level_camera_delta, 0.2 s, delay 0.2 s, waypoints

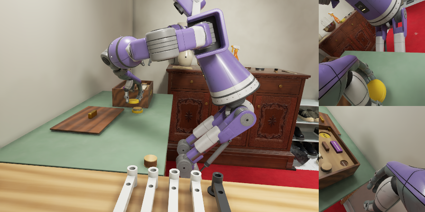R -88 115 1509, 0 100 -1, -93 0 -38, 26, tips 15 26 124, 24 67 125, 6 68 125, -10 40 66. L -112 236 956, -1 100 0, -69 -1 -73, 47, tips 15 -13 125, 24 -75 125, 6 -75 125, -11 -43 56. Base. Camera 1072, 1 27 96, 100 -4 0

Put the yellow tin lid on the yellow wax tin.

R500500501500499500501t500500501i500500500m500500500r500500500 L515529542500522499486t501485498i499508499m500508499r500500500 B500500500
